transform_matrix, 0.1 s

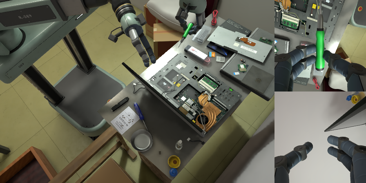R 620 24 345, 84 -45 -31, -8 46 -88, 26, tips 0 -22 146, 12 21 147, -12 21 147. L 616 280 256, 0 0 -100, -99 -11 0, 9, tips 0 12 145, 12 -14 146, -12 -14 146. Camera 864 -259 828, -36 32 -87, 78 62 -10
right matrix: -0.540 -0.076 0.838 0.620 -0.764 0.463 -0.450 0.024 -0.354 -0.883 -0.308 0.345; gripper: 0.026; thumb: 0.000 -0.022 0.146; index: 0.012 0.021 0.147; middle: -0.012 0.021 0.147
left matrix: 0.110 -0.994 0.004 0.616 -0.994 -0.110 0.004 0.280 -0.004 -0.004 -1.000 0.256; gripper: 0.009; thumb: 0.000 0.012 0.145; index: 0.012 -0.014 0.146; middle: -0.012 -0.014 0.146

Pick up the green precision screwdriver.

right matrix: -0.278 -0.065 0.958 0.616 -0.919 0.309 -0.246 0.081 -0.280 -0.949 -0.146 0.331; gripper: 0.027; thumb: 0.000 -0.023 0.146
left matrix: 0.136 -0.991 0.004 0.636 -0.991 -0.136 0.004 0.250 -0.003 -0.004 -1.000 0.296; gripper: 0.000; thumb: 0.000 -0.003 0.138; index: 0.012 -0.001 0.142; middle: -0.012 -0.002 0.142
